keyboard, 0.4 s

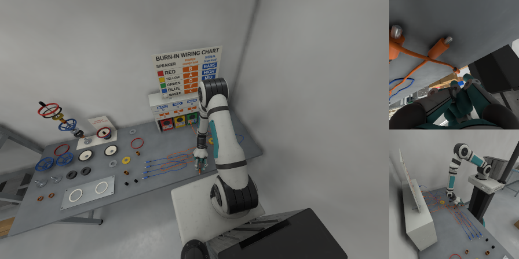R 36 896 346, -5 78 -62, 16 -61 -78, 47, tips 0 37 64, -16 13 81, 17 24 146, -17 23 147, 14 2 78. Base. Camera 918, 0 80 61, 100 0 0

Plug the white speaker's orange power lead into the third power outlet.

> f16 s1 e2 x2
